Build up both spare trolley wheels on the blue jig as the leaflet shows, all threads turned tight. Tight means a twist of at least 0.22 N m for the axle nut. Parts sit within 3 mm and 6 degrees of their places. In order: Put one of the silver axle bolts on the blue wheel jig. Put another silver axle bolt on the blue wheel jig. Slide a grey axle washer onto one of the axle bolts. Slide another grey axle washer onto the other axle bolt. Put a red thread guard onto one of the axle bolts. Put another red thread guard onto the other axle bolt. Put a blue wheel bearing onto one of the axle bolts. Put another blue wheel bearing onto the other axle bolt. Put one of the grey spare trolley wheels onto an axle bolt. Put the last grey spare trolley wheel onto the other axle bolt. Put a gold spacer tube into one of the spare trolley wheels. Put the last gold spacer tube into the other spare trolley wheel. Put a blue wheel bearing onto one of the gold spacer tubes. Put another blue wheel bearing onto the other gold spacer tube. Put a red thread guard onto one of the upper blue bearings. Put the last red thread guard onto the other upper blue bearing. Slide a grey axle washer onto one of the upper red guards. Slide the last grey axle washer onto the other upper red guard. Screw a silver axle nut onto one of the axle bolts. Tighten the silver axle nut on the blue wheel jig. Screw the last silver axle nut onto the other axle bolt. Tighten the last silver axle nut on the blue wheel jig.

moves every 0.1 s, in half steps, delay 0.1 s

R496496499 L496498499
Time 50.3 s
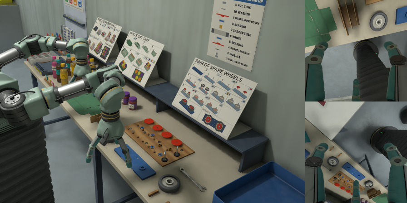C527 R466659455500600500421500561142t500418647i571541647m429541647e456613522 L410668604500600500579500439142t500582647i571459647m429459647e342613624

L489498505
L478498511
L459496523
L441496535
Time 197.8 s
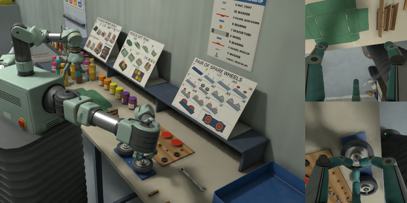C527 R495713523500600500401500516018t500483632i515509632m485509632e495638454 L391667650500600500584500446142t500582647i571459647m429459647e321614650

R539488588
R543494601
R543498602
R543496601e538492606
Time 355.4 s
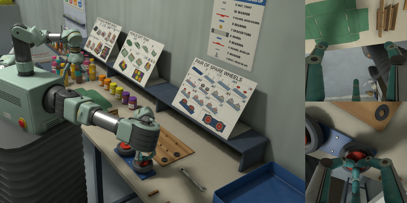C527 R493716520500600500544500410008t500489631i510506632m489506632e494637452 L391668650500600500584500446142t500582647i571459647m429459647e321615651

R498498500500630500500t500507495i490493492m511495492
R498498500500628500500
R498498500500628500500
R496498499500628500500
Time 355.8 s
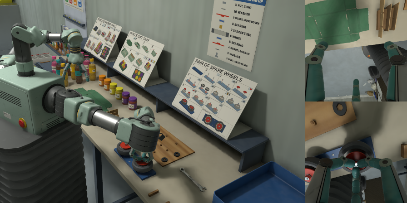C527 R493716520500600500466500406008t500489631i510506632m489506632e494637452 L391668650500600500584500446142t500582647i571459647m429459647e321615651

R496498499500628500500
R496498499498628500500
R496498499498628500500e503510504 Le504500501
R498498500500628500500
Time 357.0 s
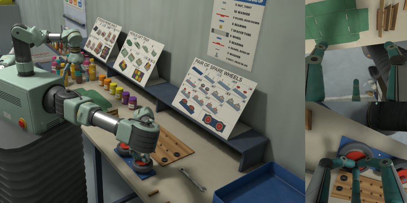C527 R493716520500600500464500593008t500489631i510506632m489506632e494638452 L391668650500600500584500446142t500582647i571459647m429459647e321615650

hold
R496498499500510500500
hold
hold
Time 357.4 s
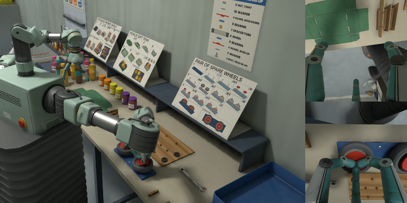C527 R493716520500600500490500600008t500488631i510506632m489506632e494638452 L391668650500600500584500446142t500582647i571459647m429459647e321615651

R498498500500494500500t500506496i493494494m509497494
R498498500500482500500t500502499i497498498m503499498
R498498500500442500500t500499500i501500500m499500500
R498498500500400500500t500498500i502501500m498501500
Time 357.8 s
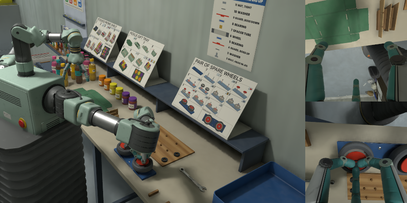C527 R493716520500600500483500599008t500488632i510506632m489506632e494638452 L391668650500600500584500446142t500582647i571459647m429459647e321615651

R498498500500372500500t500496500i503502500m497502500
R498498500500364500500t500497500e499504504
R498496500500362498500m499501500
R496496497500362498500i502501500
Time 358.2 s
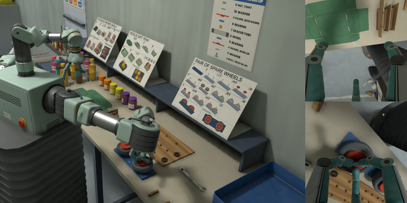C527 R493717520500600500413500550015t500485632i512508632m486507632e494638452 L391668650500600500584500446142t500582647i571459647m429459647e321615650

R496496497500362500500
R496496497500362500500t500499501i501500501m500501501
R498496500500362500500
R498496500500362500500
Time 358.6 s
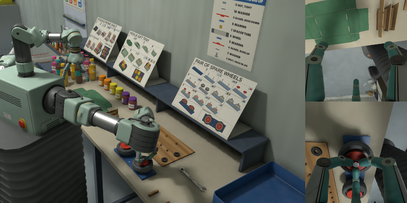C527 R493716520500600500403500477016t500484632i514508632m486508632e494638452 L391667650500600500584500446142t500582647i571459647m429459647e321615650

R498498500500362500500
R498498500500362500500
R498498500500362500500
R496496499500362500500
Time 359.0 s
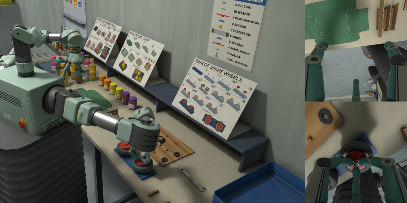C527 R493716520500600500455500411016t500484632i514508633m486508633e494637452 L391668650500600500584500446142t500582647i571459647m429459647e321615650

R498496500502362500500e500506500 Le504500503
R496498499502362500500
R498498500502360500500
R496500497500358500500
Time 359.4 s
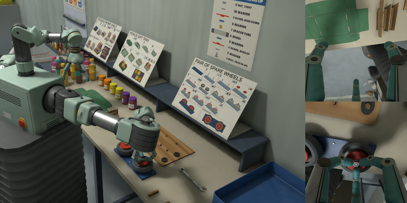C527 R493716520500600500548500412016t500484632i514508633m486508633e494637452 L391667650500600500584500446142t500582647i571459647m429459647e321615651

R498498500500362500500
R498496500500362498500
R498496500500362500500
R496496499500362500500
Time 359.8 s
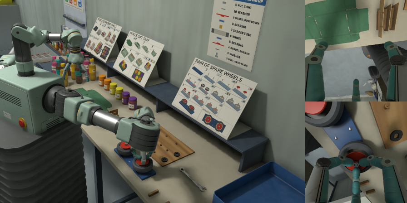C527 R493716520500600500598500479016t500484632i514508633m486508633e494637452 L391668650500600500584500446142t500582647i571459647m429459647e321615651

R498496500500362500500
R498498500500370500500
R498498500500410500500
R496498499500456500500
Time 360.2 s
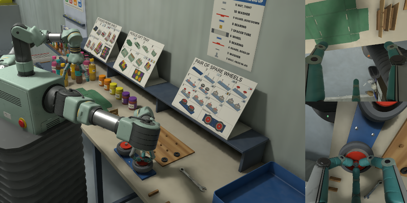C527 R493716520500600500587500550016t500484632i514508633m486508633e494636452 L391668650500600500584500446142t500582647i571459647m429459647e321615651

hold
hold
hold
Rt500505500i496497500m504497500
hold
